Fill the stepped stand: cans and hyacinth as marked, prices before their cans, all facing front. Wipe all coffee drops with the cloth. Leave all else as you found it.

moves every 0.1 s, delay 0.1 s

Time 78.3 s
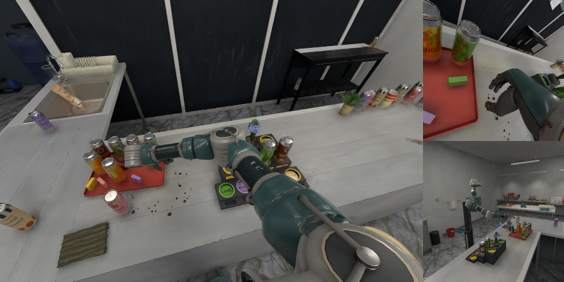C547 R444659358500600500540500592029t515524625i524569625m506569625r490540567l479539560e511588324 E472546

B513552500
B511544500
B508534501
B506521501
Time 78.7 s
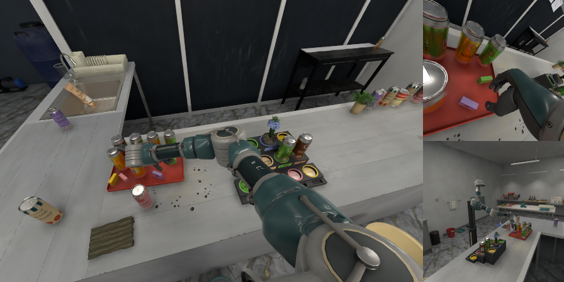C547 R445659358500600500540500592029t515524625i524569625m506569625r490540567l479539560e514588325 E472546

B503509500
hold
hold
hold
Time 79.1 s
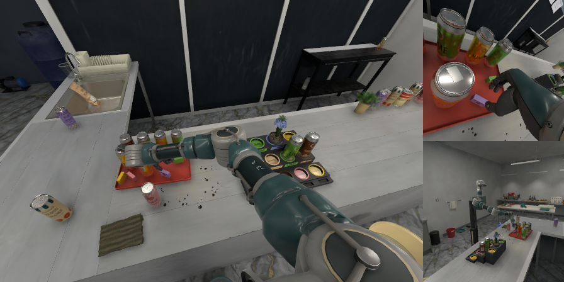C547 R444659358500600500540500592029t515524625i524569625m506569625r490540567l479539560e515588325 E472546

hold
hold
hold
hold
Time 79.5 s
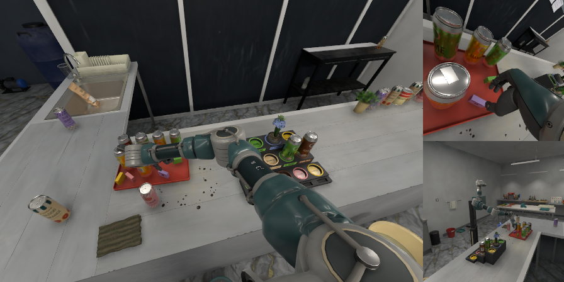C547 R444659358500600500539500592029t515524625i524569625m506569625r490540567l479539560e514588325 E472546

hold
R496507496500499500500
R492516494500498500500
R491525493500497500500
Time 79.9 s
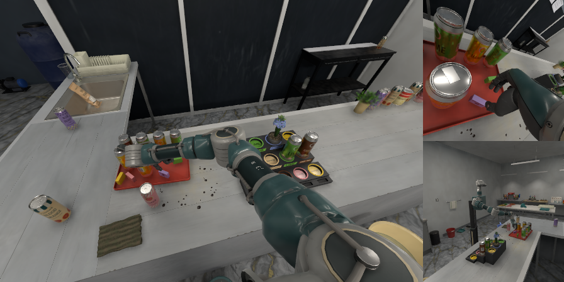C547 R443661357500600500539500592029t515524625i524569625m506569625r490540567l479539560e512590324 E472546

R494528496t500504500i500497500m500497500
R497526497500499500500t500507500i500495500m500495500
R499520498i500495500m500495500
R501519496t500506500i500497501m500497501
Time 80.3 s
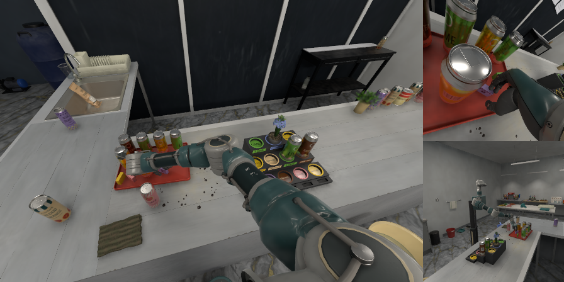C547 R441669357499600501537499593022t515528625i523565625m506564625r490540567l479539560e510593322 E472546

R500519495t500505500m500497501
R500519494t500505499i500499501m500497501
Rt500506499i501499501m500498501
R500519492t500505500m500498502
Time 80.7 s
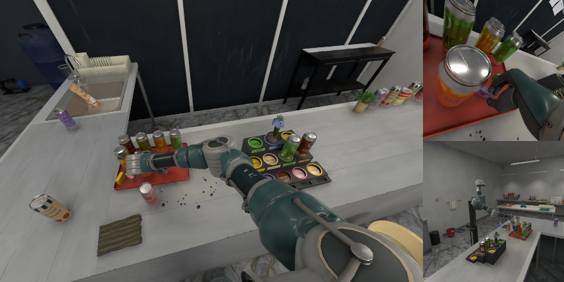C547 R440669359499600503537497593009t515535625i523559624m506559624r490540567l479539560e508594322 E472546

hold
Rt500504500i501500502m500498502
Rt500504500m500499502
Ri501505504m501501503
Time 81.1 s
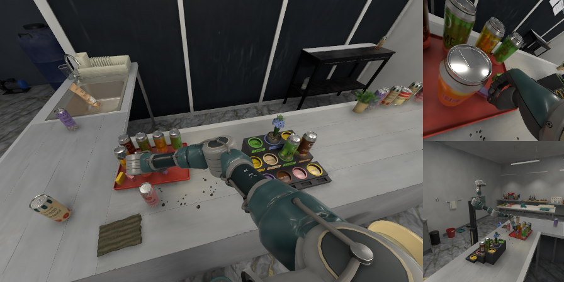C547 R439670358499600502536498593000t515539625i522549621m505549621r490540567l479539560e508595322 E472546

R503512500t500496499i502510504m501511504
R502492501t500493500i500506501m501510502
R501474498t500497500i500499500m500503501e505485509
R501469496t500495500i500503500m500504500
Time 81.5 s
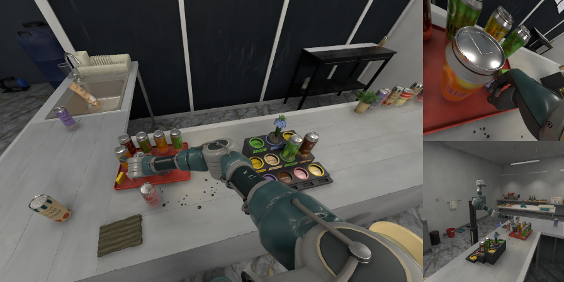C547 R441673356500600500537500593006t515537624i524559626m507558625r490540567l479539560e510595319 E472546

R499474497t500490500i500508500m500509500
R497481502t500486500i500514500m500514500
R497486505t500489500
R498492504
